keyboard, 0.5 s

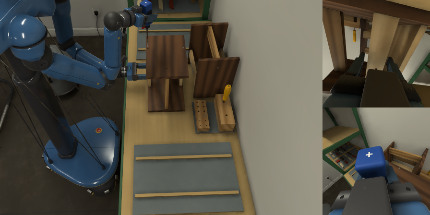R -49 808 1119, 64 35 68, 73 0 -68, 46. L -60 1158 1102, 100 1 4, -4 0 100, 66. Base. Camera 1278, 0 80 59, 100 0 0

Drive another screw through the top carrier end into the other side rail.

R> f6 x10 L> a1 r1
